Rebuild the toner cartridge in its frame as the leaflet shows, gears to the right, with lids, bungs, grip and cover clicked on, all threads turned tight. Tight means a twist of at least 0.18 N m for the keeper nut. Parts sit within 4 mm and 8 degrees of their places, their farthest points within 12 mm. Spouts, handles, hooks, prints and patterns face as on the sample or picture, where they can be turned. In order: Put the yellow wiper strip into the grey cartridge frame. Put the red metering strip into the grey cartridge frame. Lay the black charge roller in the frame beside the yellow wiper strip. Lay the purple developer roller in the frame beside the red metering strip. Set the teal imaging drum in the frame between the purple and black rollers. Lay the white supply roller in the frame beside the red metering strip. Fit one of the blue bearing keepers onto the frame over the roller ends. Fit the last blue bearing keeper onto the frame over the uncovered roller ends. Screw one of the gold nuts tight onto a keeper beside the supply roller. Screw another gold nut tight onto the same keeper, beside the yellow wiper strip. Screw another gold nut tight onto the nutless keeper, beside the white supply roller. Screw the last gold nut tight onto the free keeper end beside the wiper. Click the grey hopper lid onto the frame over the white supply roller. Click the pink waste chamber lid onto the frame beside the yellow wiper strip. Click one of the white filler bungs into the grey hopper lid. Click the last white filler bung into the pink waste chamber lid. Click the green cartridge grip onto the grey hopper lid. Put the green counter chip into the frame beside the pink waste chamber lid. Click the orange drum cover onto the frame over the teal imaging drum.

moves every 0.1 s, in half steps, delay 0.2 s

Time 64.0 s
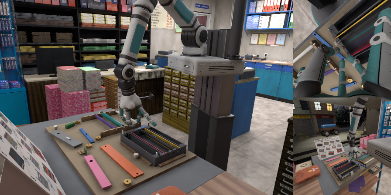C517 R484601490516598511422519440029t500478647i611464631m513518646r487518647l388463629e509447512

R409498575492500512500
R409500578494500510500
R409502575494500510500
R418514567495500509500
R432526558495500509500
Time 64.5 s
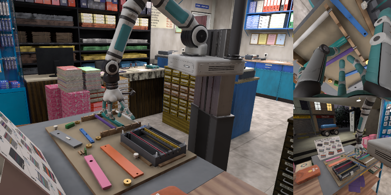C517 R461601508507600504421508439029t500478647i611464631m513518646r487518647l388463629e499448527

R460534534
R485532514499500504500
R499522502
R502512501
hold
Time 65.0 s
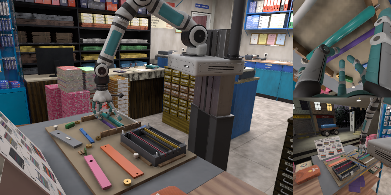C517 R444608521501600500421500439029t500478647i611464631m513518646r487518647l388463629e491456535

hold
hold
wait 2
R503504503
R505510504502500501500
R503514503
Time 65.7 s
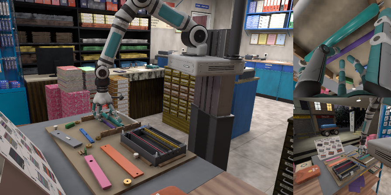C517 R444610521500600500421500439029t500478647i611464631m513518646r487518647l388463629e490457535

R502510501
R500504503
hold
hold
hold
Rt500504500i501499498m498498500r502497500
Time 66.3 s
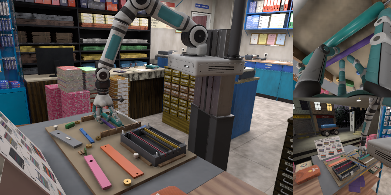C517 R444613522500600501421500439029t500478647i611464631m513518646r487518647l388463629e489459535

Rt500505500m497497500r503496500
Rt500505500m497496500r503496500
Rt500505500m497496500r503496500
Rt500505500m497496500r503496500
Rt500505500i504499496m497496500r503496500
Rt500502499m499499499r501498499
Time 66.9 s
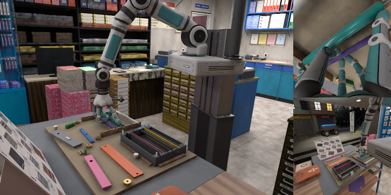C517 R444613522500600501421500439018t500484647i609464633m510514647r490514647l388463629e489459535

R502500501t500507496i503500497m497495497r504494496l502501502
Rt500513492i500501500m494491494r507490493l505502505
Rt500516490i497501503m492489492r508488491l506502505
R502498501i495501504l506502505
R502494501i496501503m493489493l506502505
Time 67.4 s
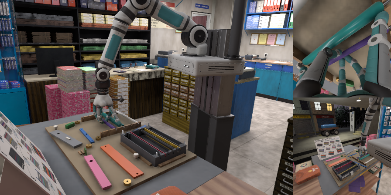C517 R444613521500600501421500439014t500486647i607466635m509513646r491513647l390464632e489459535

R502480501t500515491i495501503r507488493l506502505
R503460503i496501503l506502504
R515446489499500502500i496501503m494489493l506502504
R536438468i495502503l505502503
R558448445499500502500i499500501l506502504
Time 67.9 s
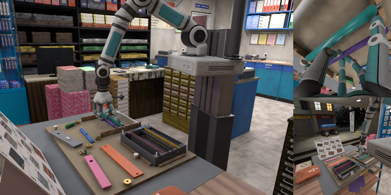C517 R444609521500600501421500439013t500486646i601467639m508512646r492512646l398467639e491456535

R573472428497500503500
R582492420497500503500i499500501l505501502
R583498419496500502500i499500500l502500501
R585498420496500502500i501500500l501500500
R585498420495500503500r506488492l503501501
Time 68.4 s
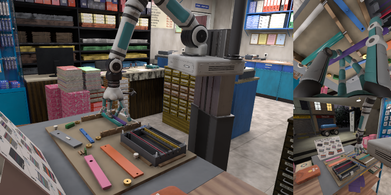C517 R462599504497600499421497439013t500486646i599468641m508512646r492512646l407470644e502445526

R583498419
R583496419497500503500i501500499l503501501
R583496419497500503500i498501501
R583498419495500503500
R581500424i496501502m495488493
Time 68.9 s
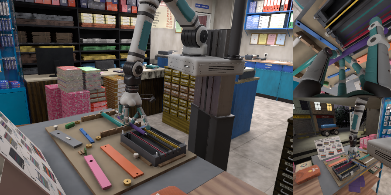C517 R484599481494600496421493439013t500486646i599468640m508512646r492512646l411471645e514442512

R575500428496498502500
R558508445i496501502
R533520471i496501502
R512524492
R503516500i497501501r505487493
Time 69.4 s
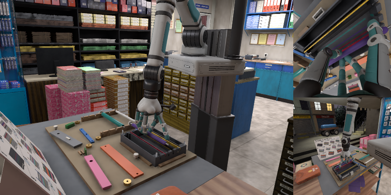C517 R503601463492599494422490439013t500486646i594469643m509512646r492512646l411471645e528443499

hold
Ri498501501
hold
hold
hold
hold
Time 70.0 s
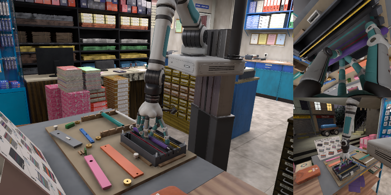C517 R503604462492599494422490439013t500486646i590471645m508512646r491512646l411471645e527446497

R502500504
R502502507500502503500
R502504507
R502506504500500500500
R500508503
R500506503
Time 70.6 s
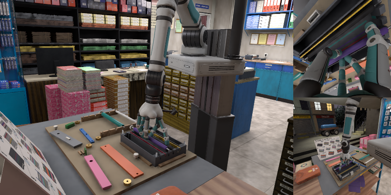C517 R503605462491599494421489439013t500486646i589471645m508512646r491512646l411471645e527447496

R500506503
R502506501
R502504501
R503504503
R502498501
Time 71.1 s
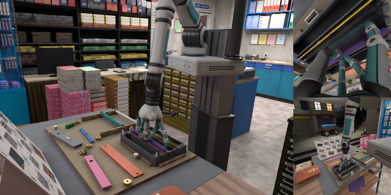C517 R503607462491599494421489439012t500486647i589471645m508512646r492511646l411471645e526449495

hold
R500498503
hold
hold
hold
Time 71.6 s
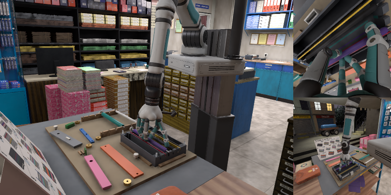C517 R503607462491599494421489439013t500486647i589471645m508512646r492511646l411471645e526449495

Rm496489494r504489494
R503498503t500507496m498495497r502494497
Rt500499500m499500500r500499500
Rm500501500r500501500
Rm501501500r499501500
Rt500500499r499502500
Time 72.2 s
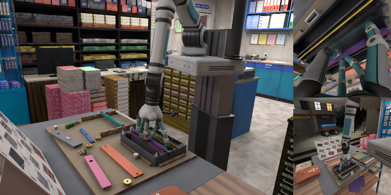C517 R503607462491599494421489439013t500485647i589471645m508512646r491511646l411471645e527449495

Rt500496500i509497495m503504500r497504500l491497495
Rt500492500i513496492m505507500r495506500l485495491
Rt500490500i515495491m506509500r494508500l484495491
Ri514495490m505506501l486496490
Ri511496492r497504501l490497492
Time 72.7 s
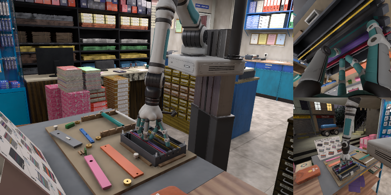C517 R503607462491599494421489439019t500482647i593470643m510514646r490514646l407470643e527449495

Ri507498494
Ri504499496l494498494
R499486504r500501500l494498494
R497468510i503499497l494498494
R481466531i502499498l496499496
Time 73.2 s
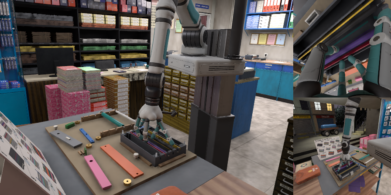C517 R503607462491599494421489439036t500474646i610464631m515521646r485521646l392465633e527449495

R459480560501500498500
R439492582503500497500i504499496l496499496
R433498590503500497500l496499496
R432498592503500497500
R433498593503500497500
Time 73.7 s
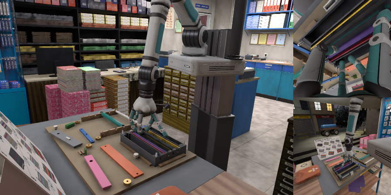C517 R495602473493600495421491439037t500474646i610464632m515521646r485521646l391465633e521443504

R433498593503500497500
R433498593503500497500
R432498592504500495500
R432498592
R433500593504498498500
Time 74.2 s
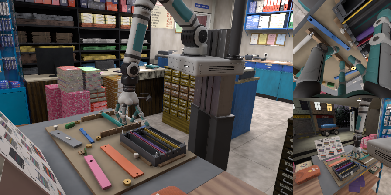C517 R476602498496600496421495439037t500473646i610464631m516521646r485521646l390465632e508443519

R433500593504498498500
R437506586504500498500
R443518578
R461528554501500498500
R483532525501500498500
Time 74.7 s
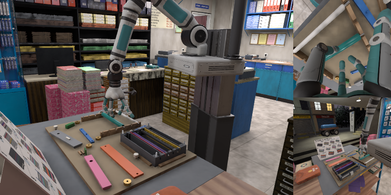C517 R458602521499600499421499438037t500473646i610464631m516521646r485521646l390465632e498446535

R498526506
R502514501
R502504501
hold
hold
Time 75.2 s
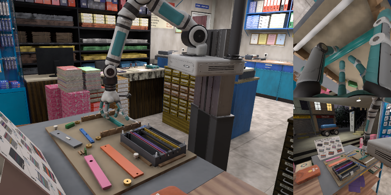C517 R453609529500600500421500438037t500473646i610464631m516521646r485521646l390465632e492453539

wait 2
R500504503
R500510503
R502512504
R502510504
hold
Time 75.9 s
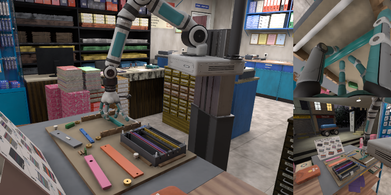C517 R453611529500600500421500438037t500473646i610464631m516521646r485521646l390465632e491454538

R502500501
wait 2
Rt500501500i502499498m499499500r501499500l497499497
Rt500505500m497496500r502496500
hold
Rt500505500m497496500r503496500
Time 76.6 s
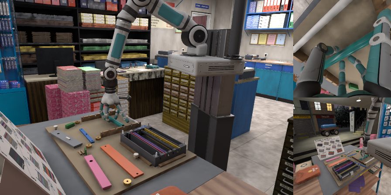C517 R453612529500600500421500438036t500474646i610464631m515521647r485521646l390465632e490455538

Rt500505500m497496500r503496500
Rt500505500m497496500r503496500
Rt500499500m499500500r503496500
Rt500506497i501500499m496495497r503496497l498499498
Rt500513493i498501501m493490494r506491494l501500500
Rt500518489i495502504m491487491r508488491l503501503
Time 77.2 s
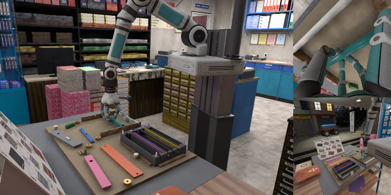C517 R453612529500600500421500438025t500480647i611464631m512516648r488516647l391465632e490455538

Rt500517490i494502505l505501504
R502496501t500517490i495501503m493487492l505501504
R502490501i498501502
R502472501i499500501r507488493l504501503
R505452497
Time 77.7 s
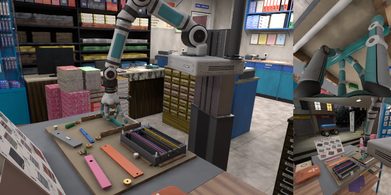C517 R453612529500600500421500438020t500482646i601467639m510515646r490515646l396466637e490455538

R522434477
R542430454
R562452432
R573482418m495487493l501501501
R579498412
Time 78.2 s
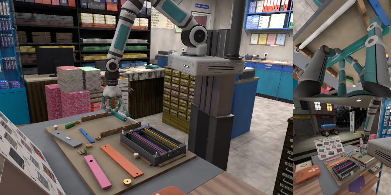C517 R457600524500600500421500438020t500482646i599468640m510515646r490515646l399467639e499444537

R580498410
R580498410
R579498412
R579498412m494486493r506487493
R579498412
